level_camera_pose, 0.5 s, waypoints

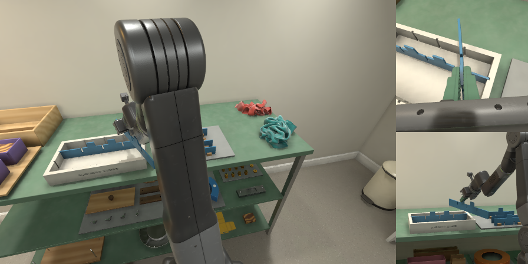R -297 435 641, -48 65 59, 77 -1 64, 4. Base. Camera 595, 0 58 82, 100 0 0
R426609410452565559577499564004 B500500500

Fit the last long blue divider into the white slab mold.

R404609402428566522529499596000
